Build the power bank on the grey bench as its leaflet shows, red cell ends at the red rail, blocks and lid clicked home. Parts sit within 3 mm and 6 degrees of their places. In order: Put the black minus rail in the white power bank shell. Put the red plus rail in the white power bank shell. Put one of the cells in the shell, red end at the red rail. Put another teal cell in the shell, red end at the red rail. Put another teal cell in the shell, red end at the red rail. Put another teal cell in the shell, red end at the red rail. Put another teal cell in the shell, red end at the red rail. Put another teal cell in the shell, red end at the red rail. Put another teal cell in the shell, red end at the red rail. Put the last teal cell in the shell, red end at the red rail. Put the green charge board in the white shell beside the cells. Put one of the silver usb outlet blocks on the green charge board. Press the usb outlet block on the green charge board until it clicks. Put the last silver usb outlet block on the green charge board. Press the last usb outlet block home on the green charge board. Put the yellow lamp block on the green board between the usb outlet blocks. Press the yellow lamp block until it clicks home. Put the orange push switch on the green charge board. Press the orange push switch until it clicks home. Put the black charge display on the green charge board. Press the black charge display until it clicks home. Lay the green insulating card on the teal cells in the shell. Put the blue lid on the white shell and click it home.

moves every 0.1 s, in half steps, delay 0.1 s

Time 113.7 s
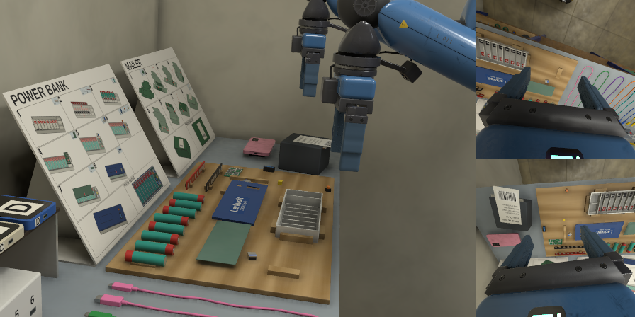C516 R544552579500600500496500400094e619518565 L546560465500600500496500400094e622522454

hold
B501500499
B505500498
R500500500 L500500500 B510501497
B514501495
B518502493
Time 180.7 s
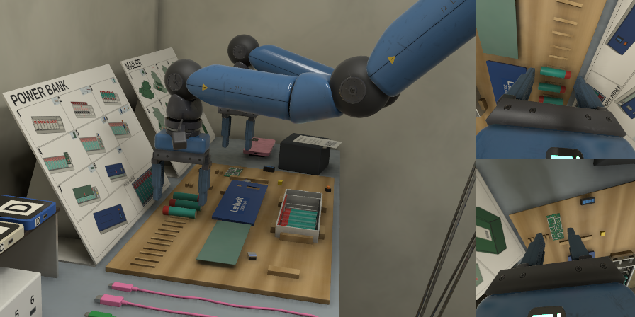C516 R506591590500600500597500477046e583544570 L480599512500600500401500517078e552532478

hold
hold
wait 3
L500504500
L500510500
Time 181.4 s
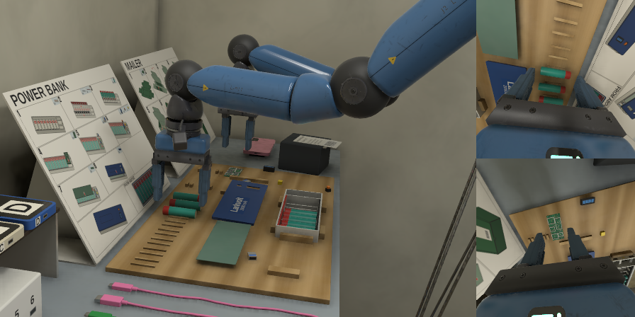C516 R506591590500600500597500477046e583544570 L480599512500600500401500517078e552533478

L500516500
L500518500
L500514500
L502508501
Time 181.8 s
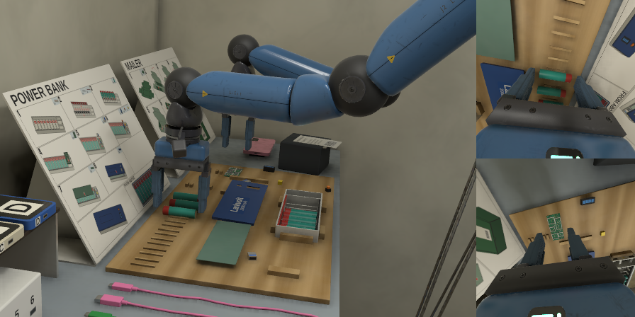C516 R506591590500600500597500477046e583544570 L480603512500600500401500517078e551532478

L502504501
hold
hold
L501500498500500500482
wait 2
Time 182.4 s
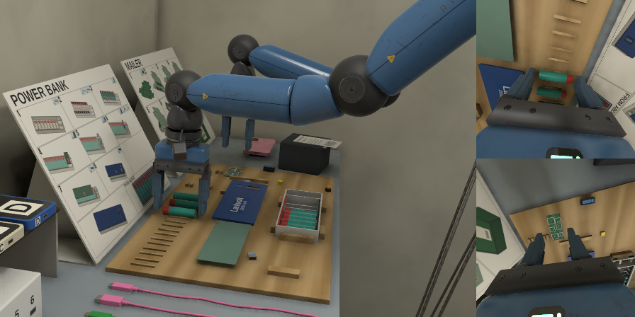C516 R506591590500600500597500477046e583544570 L480604512500600500401500517078e551532478

L500498500
hold
hold
L500498500
L500490500
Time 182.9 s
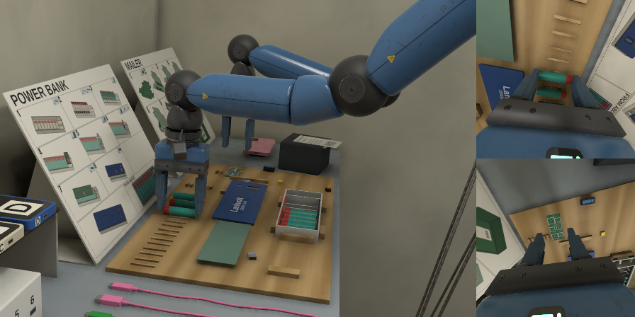C516 R506591590500600500597500477046e583544570 L480603512500600500401500517064e551532478

L500482500
L504470501
L513460502
L535466506
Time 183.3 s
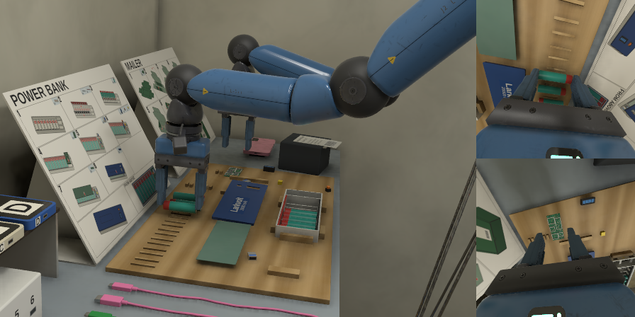C516 R506591590500600500597500477046e583544570 L480600512500600500401500517064e552533478

L559480511
L581492515
L594498518
L598500518
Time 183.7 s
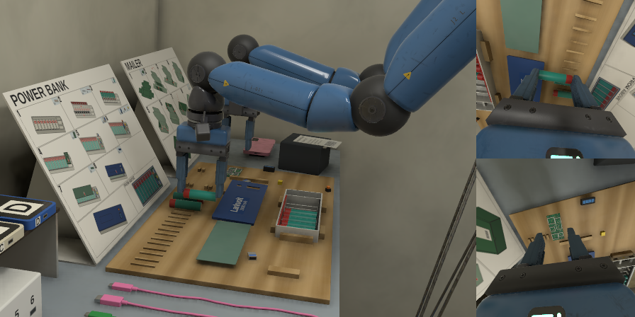C516 R506591590500600500597500477046e583544570 L492595514499600500401500517064e562541476

L600500519
L600502519
L600502519
L600500519
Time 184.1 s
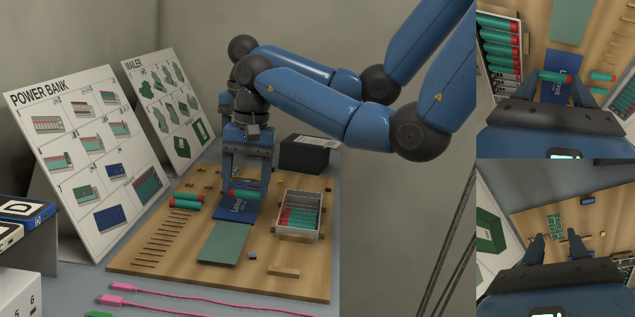C516 R506591590500600500597500477046e583544570 L513595518499600500401499517064e578549473

L598500518
L585504516
L568506513501500498500
L544508508
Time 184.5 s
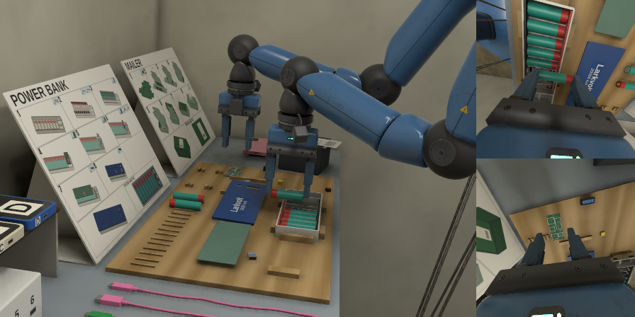C516 R507591590500600500597500477046e583544570 L536595522499600500401500517064e592553467

L522508504
hold
hold
hold
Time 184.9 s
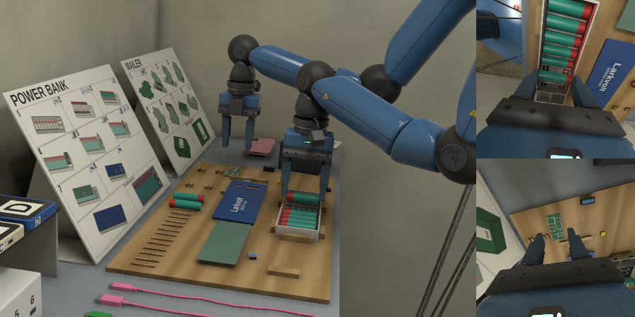C516 R506591590500600500597500477046e583544570 L540596523500600500401500517064e594554466

hold
hold
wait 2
L500502500
L500506500
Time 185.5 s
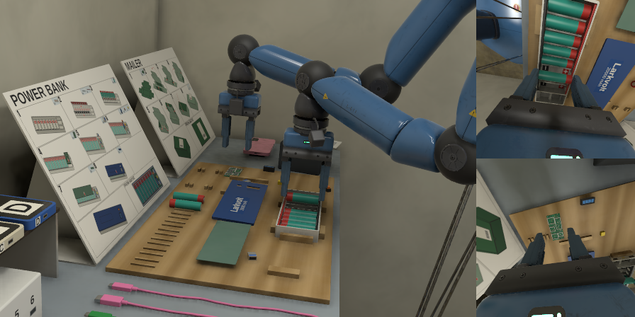C516 R506591590500600500597500477046e583544570 L540596523500600500401500517064e594554466

L500510500
L500512500
L500514500
L500512500
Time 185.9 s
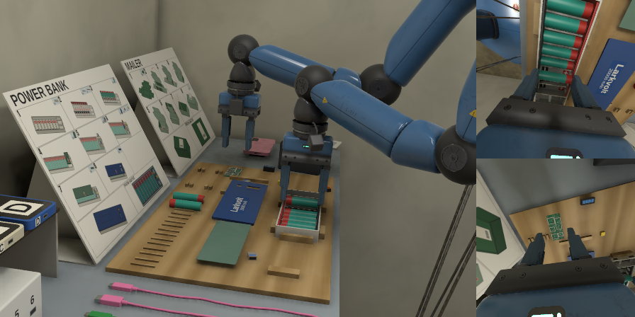C516 R506591590500600500597500477046e583544570 L540599523500600500401500517064e594554466

L502508501
L503506500500502500510
L501504498500502500508
L500500500500500500500
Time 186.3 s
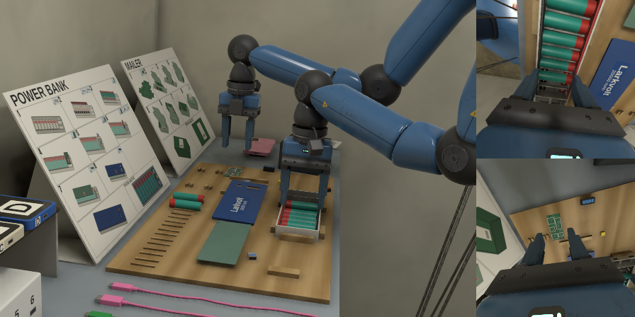C516 R506591590500600500597500477046e583544570 L540601523500600500402500518065e594554465

L500498500
hold
hold
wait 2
L500492500
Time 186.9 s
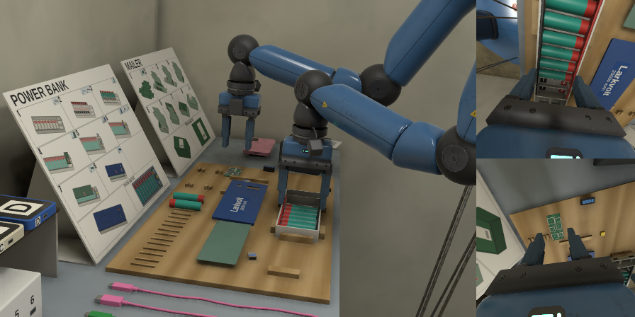C516 R506591590500600500597500477046e583544570 L540601523500600500402500517072e594554465

L500482500
L493476500
L480476500500500500506
L456482499
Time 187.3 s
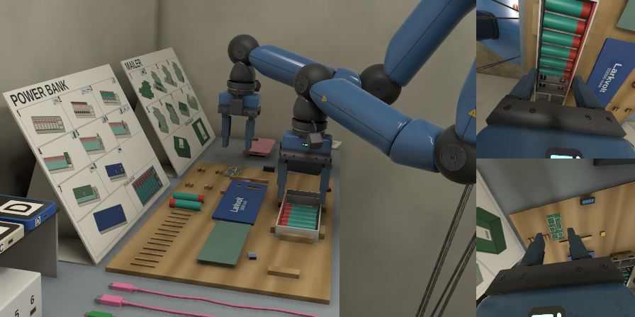C516 R506591590500600500597500477046e583544570 L539597523500600500402500518072e594554466

L431492499
L411498499
L401500499
L398498497
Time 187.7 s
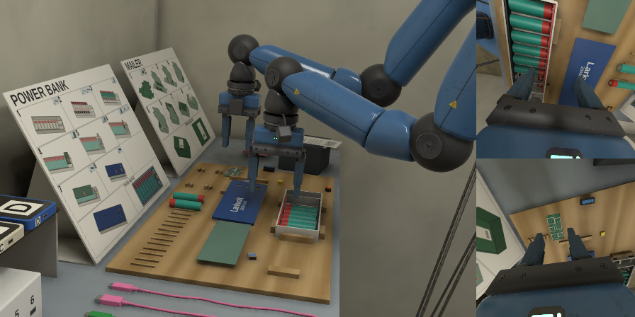C516 R506591590500600500597500477046e583544570 L523595523501600500402500518078e585551471

L398498497
L400498498
L400498498
L401500499
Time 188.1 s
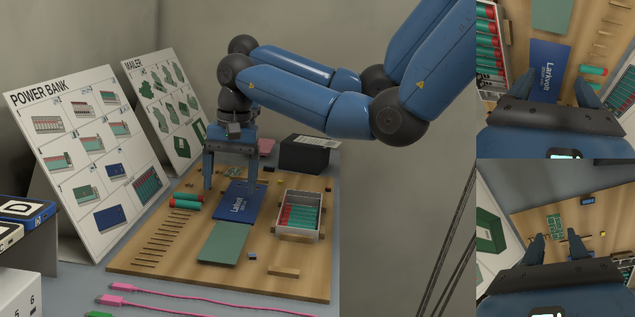C516 R506591590500600500597500477046e583544570 L500595522501600500402501518078e569543478

L410504500
L434508498
L458514499
L483514500
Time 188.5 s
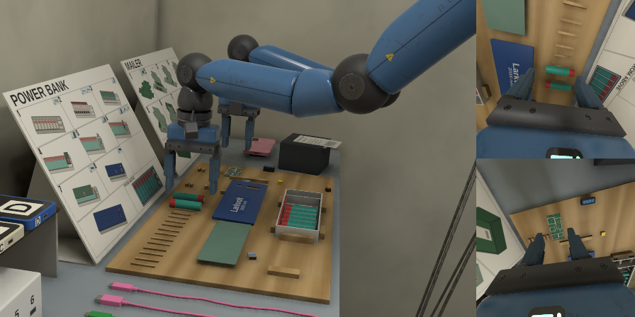C516 R506591590500600500597500477046e583544570 L483597522501600500402501517078e553532483

L497510500
hold
hold
L499500502
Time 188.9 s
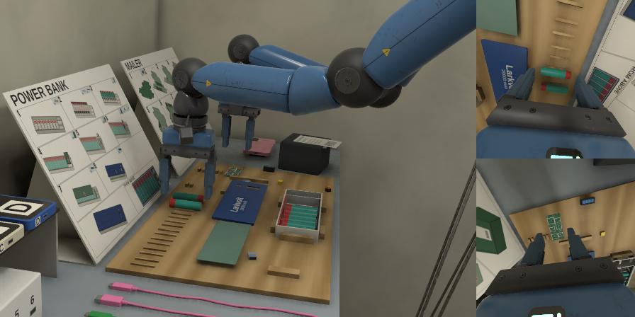C516 R506591590500600500597500477046e583544570 L482599522500600500402500517078e551530483

hold
hold
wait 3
L501504498
L501510498
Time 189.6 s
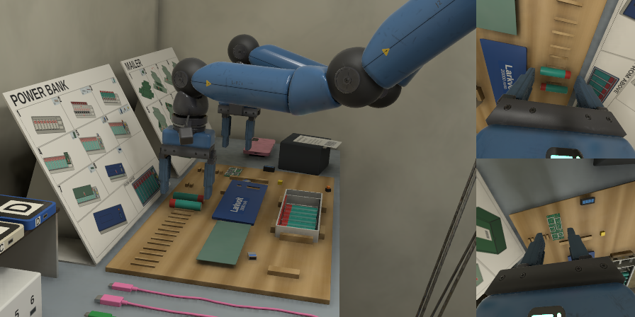C516 R506591590500600500597500477046e583544570 L482599522500600500402500517078e551530483

L500516500
L500518500
L500514500
L500508500
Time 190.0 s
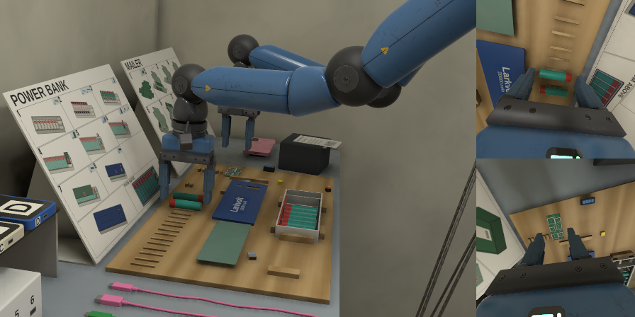C516 R506591590500600500597500477046e583544570 L482602522500600500402500517078e550529484

hold
hold
L500500500500498500482
hold
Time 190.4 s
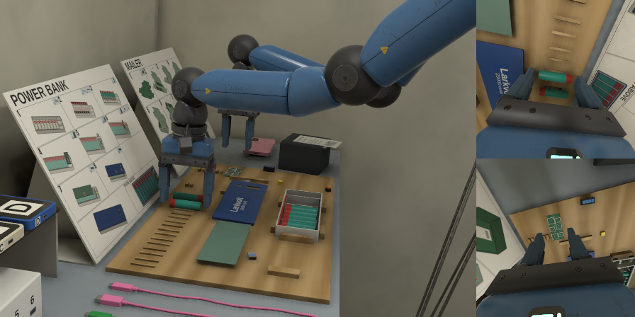C516 R506591590500600500597500477046e583544570 L482603522500600500402500517078e550529484

hold
hold
hold
hold
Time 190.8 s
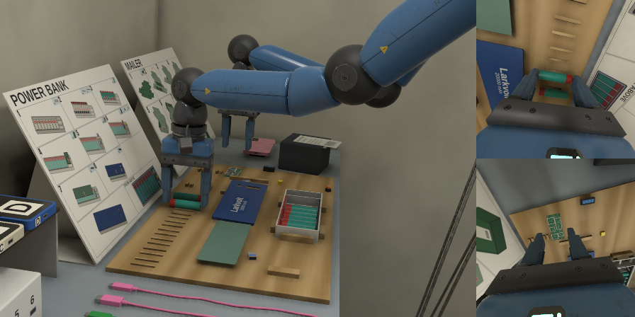C516 R506591590500600500597500477046e583544570 L482603522500600500401500517064e550529484

L503498500
L503490500
L503478500
L507464500
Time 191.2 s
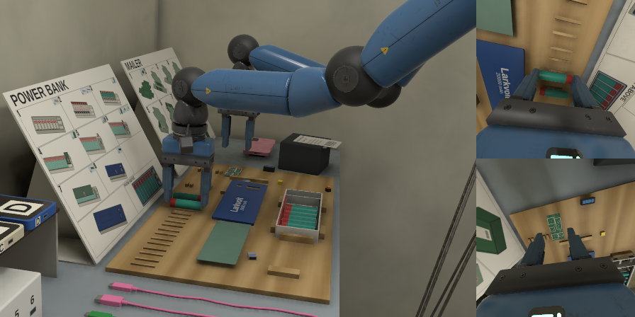C516 R506591590500600500597500477046e583544570 L482603522500600500401500517064e550529484

L520460503
L550470507
L578484508
L598494508
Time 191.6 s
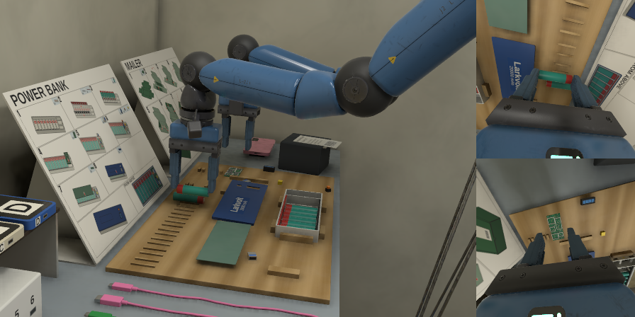C516 R506591590500600500597500477046e583544570 L487595523500600500401500517064e556534482

L608498513
L612502513
L613502512
L612502511
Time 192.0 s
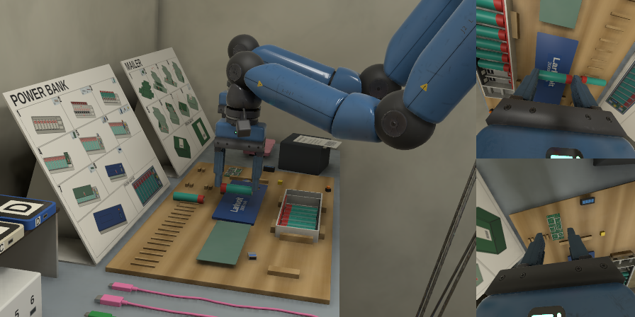C516 R506591590500600500597500477046e583544570 L510594525499600500401499517064e573546477

L609502511
L600504512
L584506510
L555508506
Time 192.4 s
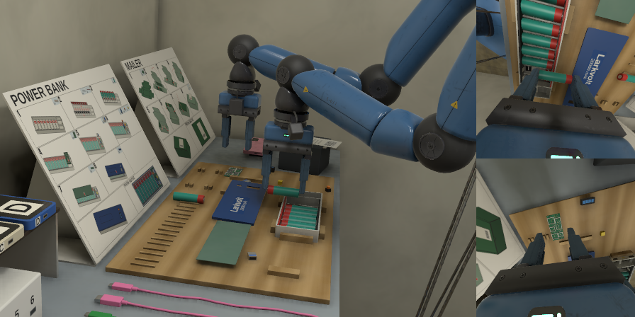C516 R506591590500600500597500477046e583544570 L533595527500600500401500517064e588552471

L528508503500502500500
L509504502
hold
hold
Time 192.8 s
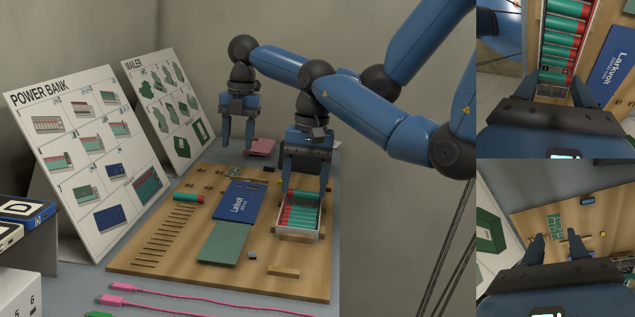C516 R506591590500600500597500477046e583544570 L541596528500600500402500518064e592553469

hold
hold
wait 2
L502502501
L502506501
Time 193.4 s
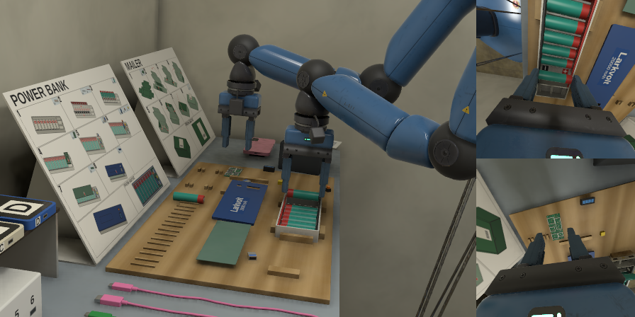C516 R506591590500600500597500477046e583544570 L541596528500600500402500517064e592553469

L501510498
L501512498
L500514500
L500512500
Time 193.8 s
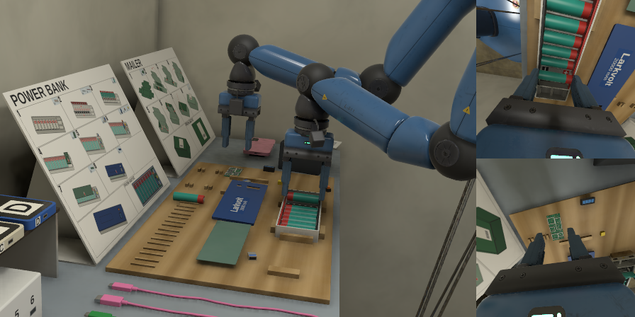C516 R506591590500600500597500477046e583544570 L541598528500600500402500517064e593553469

L500508500
L501506498501500498510
L501502498501500498508
L500500500
